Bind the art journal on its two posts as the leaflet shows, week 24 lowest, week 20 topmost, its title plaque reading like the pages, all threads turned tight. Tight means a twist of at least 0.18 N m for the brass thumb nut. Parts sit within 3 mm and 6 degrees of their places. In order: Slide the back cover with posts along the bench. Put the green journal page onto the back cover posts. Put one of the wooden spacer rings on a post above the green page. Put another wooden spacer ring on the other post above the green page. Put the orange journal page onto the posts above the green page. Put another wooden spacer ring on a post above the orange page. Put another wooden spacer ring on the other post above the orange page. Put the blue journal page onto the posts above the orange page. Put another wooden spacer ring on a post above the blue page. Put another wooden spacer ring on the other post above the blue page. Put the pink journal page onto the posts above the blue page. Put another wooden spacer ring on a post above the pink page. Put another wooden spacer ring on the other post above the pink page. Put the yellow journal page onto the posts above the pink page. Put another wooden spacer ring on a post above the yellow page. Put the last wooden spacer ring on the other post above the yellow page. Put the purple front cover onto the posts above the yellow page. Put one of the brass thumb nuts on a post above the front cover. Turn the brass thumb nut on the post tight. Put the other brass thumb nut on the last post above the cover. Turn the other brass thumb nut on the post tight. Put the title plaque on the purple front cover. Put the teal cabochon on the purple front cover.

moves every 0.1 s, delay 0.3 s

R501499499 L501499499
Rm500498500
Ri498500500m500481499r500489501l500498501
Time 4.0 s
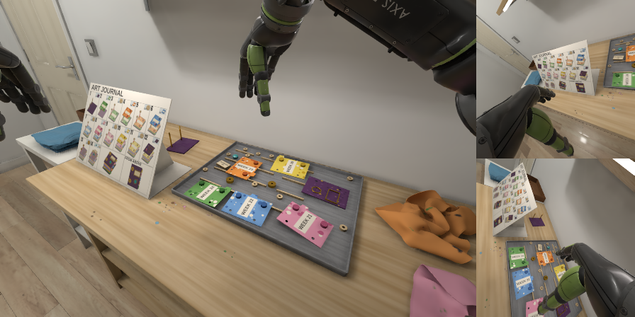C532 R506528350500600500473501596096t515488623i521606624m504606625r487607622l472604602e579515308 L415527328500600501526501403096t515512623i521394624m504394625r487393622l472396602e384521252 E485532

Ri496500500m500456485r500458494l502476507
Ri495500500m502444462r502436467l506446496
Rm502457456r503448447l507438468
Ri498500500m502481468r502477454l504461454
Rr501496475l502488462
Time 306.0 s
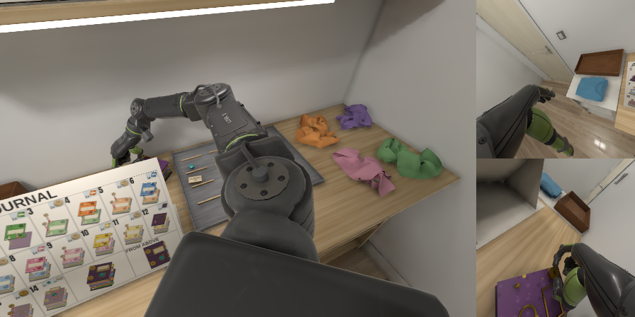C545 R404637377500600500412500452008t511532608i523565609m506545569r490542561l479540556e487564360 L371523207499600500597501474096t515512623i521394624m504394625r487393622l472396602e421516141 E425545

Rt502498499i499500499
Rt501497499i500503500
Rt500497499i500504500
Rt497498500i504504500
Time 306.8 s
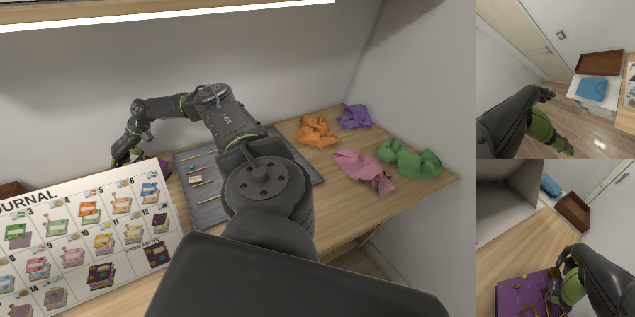C545 R404637377500600500412500452015t513527606i522569608m506545569r490542561l479540556e487565360 L371523207499600500597501474096t515512623i521394624m504394625r487393622l472396602e422516141 E425545

Rt501507499i499492498
Rt506509499i495491498
Rt507507499i495493498
Rt506505499
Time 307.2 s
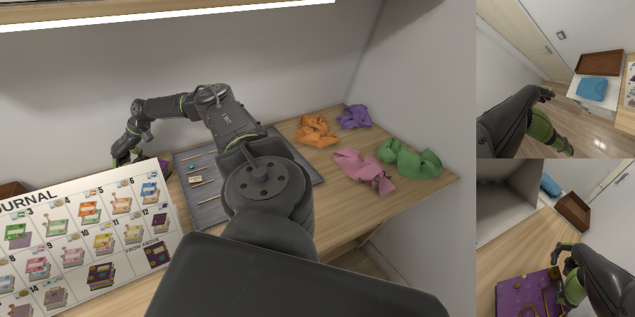C545 R404637377500600500412500452007t503532606i530562608m506545569r490542561l479540556e487565360 L371523207499600500597501474096t515512623i521394624m504394625r487393622l472396602e422516141 E425545

Rt506504498i495495497
Rt507504497i495495496
Rt508504497i495495496
Rt508504497i494495496
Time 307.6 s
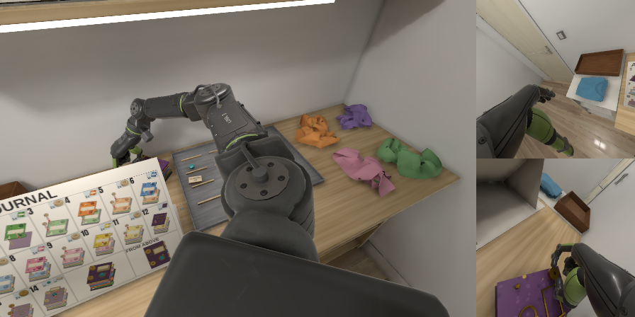C545 R404637377500600500412500452005t506533607i528561609m506545569r490542561l479540556e487564360 L371523207499600500597501474096t515512623i521394624m504394625r487393622l472396602e421516141 E425545

Rt508504497i494494496
Rt507505496i495493496
Rt506505496
Rt503498499i498499499
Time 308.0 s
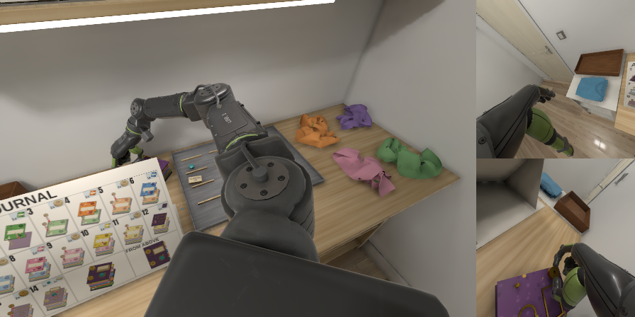C545 R404637377500600500412500452009t512531608i522565609m506545569r490542561l479540556e487564360 L371523207499600500597501474096t515512623i521394624m504394625r487393622l472396602e421516141 E425545

Rt502498499i499502499
Rt501497499i499504499
Rt499497499i502504500
Rt494499500i507502500
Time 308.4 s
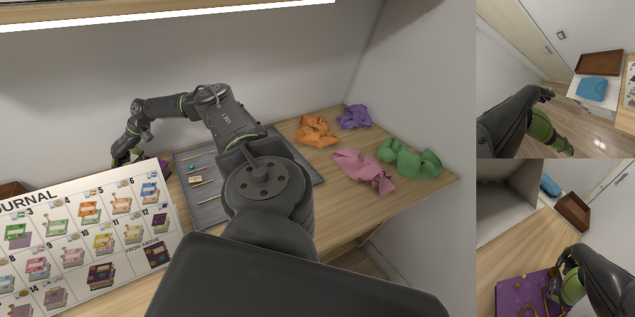C545 R404637377500600500412500452011t516529607i518565608m506545569r490542561l479540556e487565359 L371523207500600500597500474096t515512623i521394624m504394625r487393622l472396602e422516141 E425545

Rt489501500i511498500
Rt487503500i511495500
Rt492504500i507494500
Rt498506500i501493500
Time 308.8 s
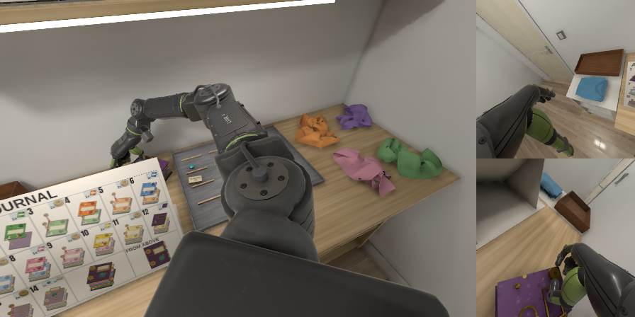C545 R404637377500600500412500452015t511527606i524568608m506545569r490542561l479540556e487565360 L371523207499600500597501474096t515512623i521394624m504394625r487393622l472396602e422516141 E425545

Rt504509499i496492498
Rt506509498i495492497
Rt506505499i496494498
Ri496495497
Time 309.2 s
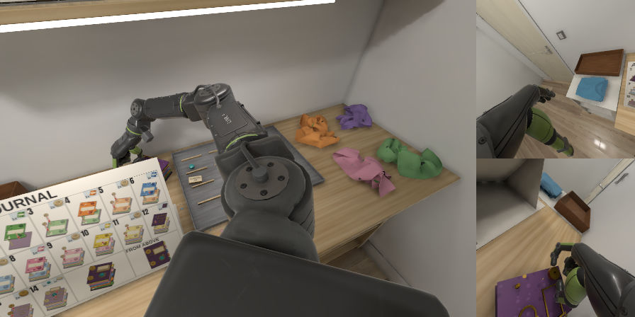C545 R404637377500600500412500452005t504533606i530560607m506545569r490542561l479540556e487565360 L371523207499600500597501474096t515512623i521394624m504394625r487393622l472396602e422516141 E425545

Rt507504498i494495497
Rt508504498
Rt509504497i494495496
Rt509504497i494494496
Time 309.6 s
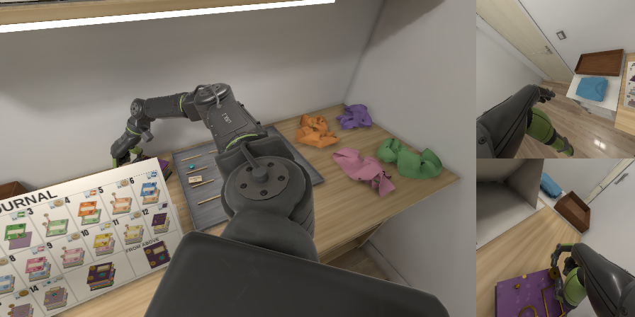C545 R404637377500600500412500452005t506533607i528562609m506545569r490542561l479540556e487564360 L371523207499600500597501474096t515512623i521394624m504394625r487393622l472396602e421516141 E425545

Rt508504497i494493496
Rt507505496
hold
Rt502498499i499501499
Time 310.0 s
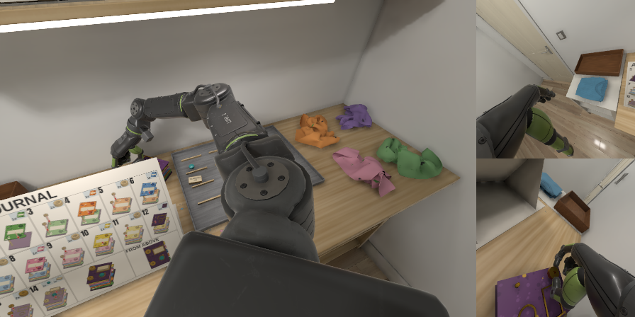C545 R404637377500600500412500452009t514531607i521565609m506545569r490542561l479540556e487564359 L371523207499600500597501474096t515512623i521394624m504394625r487393622l472396602e421516141 E425545

Rt501497499i499504499
Rt500497499i500504499
Rt495498500i504503500
Rt490500500i509499500
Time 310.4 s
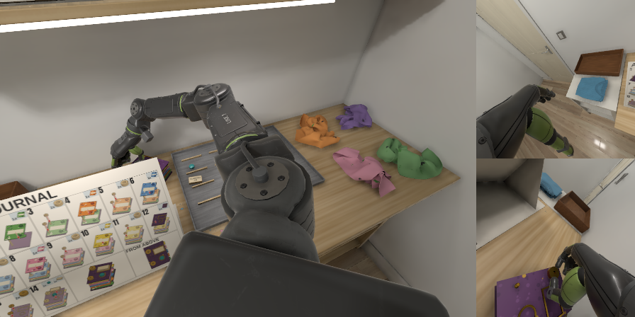C545 R404637377500600500412500452012t517529607i518565608m506545569r490542561l479540556e487565359 L371523207500600500597500474096t515512623i521394624m504394625r487393622l472396602e422516141 E425545

Rt487502500i512496500
Rt490504500i509495500
Rt496505500i504494500
Rt502508499i498492498
